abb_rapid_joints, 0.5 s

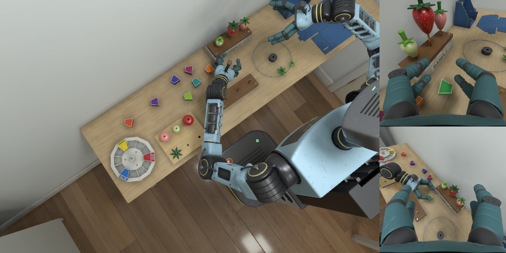R joints 28 58 -10 130 -103 70 -97, 487 -170 348, 58 57 -58, 76 -63 14, 112, tips 19 -66 131, 19 66 131, -19 66 131, -19 -66 131. L joints 22 20 -43 93 55 -36 58, 530 -48 100, 47 -76 -45, -86 -50 -5, 47, tips 19 32 131, 19 -32 131, -19 -32 131, -19 32 131. Torso joints 742. Base. Camera 221 415 1213, 15 -12 -98, -58 -81 1
T_ROB_R: MoveAbsJ [28.3,58.0,-10.0,130.1,-102.7,69.8,-97.2], vmax, fine, tool0;
T_ROB_R: g_MoveTo 111.7;
T_ROB_R: Set_thumb [18.6,-65.8,131.2];
T_ROB_R: Set_index [18.6,65.7,131.2];
T_ROB_R: Set_middle [-18.6,65.7,131.2];
T_ROB_R: Set_ring [-18.6,-65.7,131.2];
T_ROB_L: MoveAbsJ [21.9,20.4,-43.4,93.4,55.1,-35.9,58.1], vmax, fine, tool0;
T_ROB_L: g_MoveTo 47.4;
T_ROB_L: Set_thumb [18.6,31.8,130.8];
T_ROB_L: Set_index [18.6,-31.8,130.7];
T_ROB_L: Set_middle [-18.6,-31.8,130.7];
T_ROB_L: Set_ring [-18.6,31.9,130.7];
Set_torso [742.0];
Set_base [0.0,0.0,0.0];

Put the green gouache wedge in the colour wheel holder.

T_ROB_R: MoveAbsJ [28.3,57.9,-10.0,130.1,-102.7,69.8,-97.3], vmax, fine, tool0;
T_ROB_L: MoveAbsJ [21.1,19.1,-44.7,88.4,59.9,-33.2,53.6], vmax, fine, tool0;
T_ROB_L: g_MoveTo 47.8;
T_ROB_L: Set_thumb [18.6,31.9,130.6];
T_ROB_L: Set_index [18.6,-32.1,130.7];
T_ROB_L: Set_middle [-18.6,-32.1,130.7];
T_ROB_L: Set_ring [-18.6,32.2,130.7];
Set_base [-0.2,0.3,0.0];
